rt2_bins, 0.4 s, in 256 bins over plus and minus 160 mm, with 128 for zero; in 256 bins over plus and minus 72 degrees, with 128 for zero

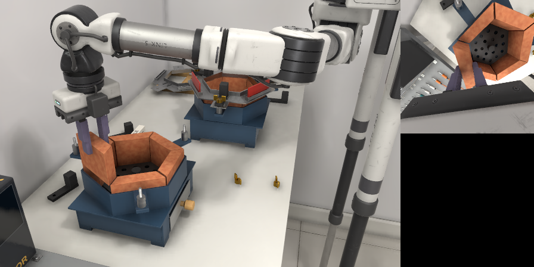R 677 440 992, 0 0 -100, -50 -86 0, 26. Base. Camera 306 975 1369, 25 -83 -50, -96 -28 0

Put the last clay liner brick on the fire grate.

0 127 128 120 128 128 128 254 128 128 128
